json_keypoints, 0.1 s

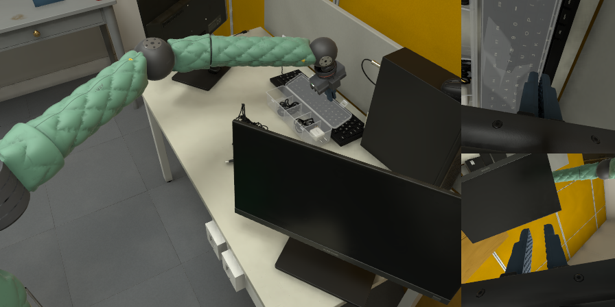R 558 47 245, 9 100 3, -99 9 11, 17. L 685 1062 90, 21 24 -95, 64 70 32, 3. Camera 742 -66 951, -25 65 -72, 95 31 -5
{"right": {"points": [547.2, -72.5, 242.0, 576.7, 45.3, 243.3, 539.6, 48.6, 247.6]}, "left": {"points": [659.3, 1032.5, 203.4, 692.2, 1069.6, 93.5, 677.5, 1053.7, 86.1]}}

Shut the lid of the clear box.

{"right": {"points": [547.6, -72.3, 241.8, 577.0, 45.5, 243.1, 540.0, 48.8, 247.4]}, "left": {"points": [642.9, 1015.3, 206.7, 688.2, 1065.6, 106.8, 672.6, 1048.6, 94.6]}}
